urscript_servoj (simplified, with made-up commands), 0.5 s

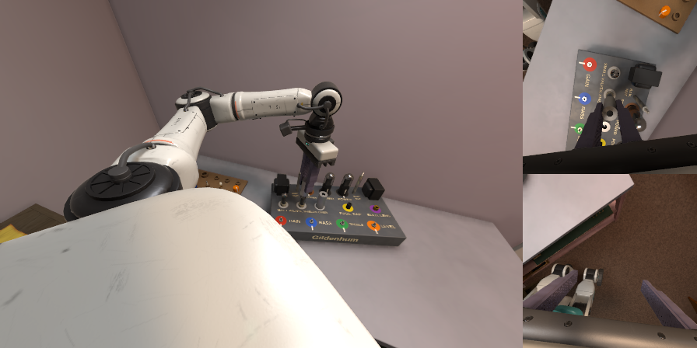R joints 110 63 -77 123 -65 110 -114, 330 -260 1092, 0 0 -100, 0 -100 0, 128. L joints 85 70 -78 108 -89 98 25, 422 361 959, 0 0 -100, 22 98 0, 25. Torso joints 358. Base. Head 62 40. Camera 110 75 1337, 36 68 -64, 88 -47 0
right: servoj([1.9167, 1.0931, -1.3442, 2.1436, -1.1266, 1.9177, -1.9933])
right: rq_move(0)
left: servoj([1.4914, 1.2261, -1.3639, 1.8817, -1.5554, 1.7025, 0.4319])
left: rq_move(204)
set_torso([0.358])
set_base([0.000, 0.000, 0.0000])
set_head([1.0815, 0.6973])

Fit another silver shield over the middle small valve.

left: servoj([1.4220, 1.2316, -1.3916, 1.8881, -1.6053, 1.6206, 0.4294])
left: rq_move(254)
set_base([0.000, 0.000, -0.0003])
